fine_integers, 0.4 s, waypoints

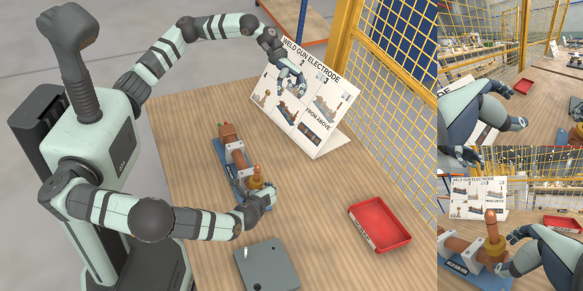R 523 44 978, -39 66 -64, 86 51 -1, 49, tips 12 9 104, 20 71 105, 5 71 105, -9 34 56. L 573 313 1148, 2 -74 -68, -100 -3 1, 49, tips 13 -8 104, 20 -70 106, 5 -71 105, -9 -34 56. Base. Camera 580 -648 1909, -17 66 -73, 97 23 -2
52268,4425,97778,-11605,-20198,-5291,4940,1226,859,10419,2031,7058,10484,540,7061,10504,-853,3394,5554,57314,31292,114799,17635,-17030,7644,4947,1271,-838,10445,1974,-7015,10551,520,-7076,10524,-868,-3377,5566,0,0,0

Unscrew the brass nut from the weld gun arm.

49448,7143,97776,-11642,-20249,-5259,4952,1283,883,10434,2027,7063,10481,536,7079,10507,-851,3394,5564,57274,31191,114853,17639,-17040,7645,4990,1284,-805,10446,1972,-7033,10551,518,-7094,10527,-820,-3376,5550,55,-39,0
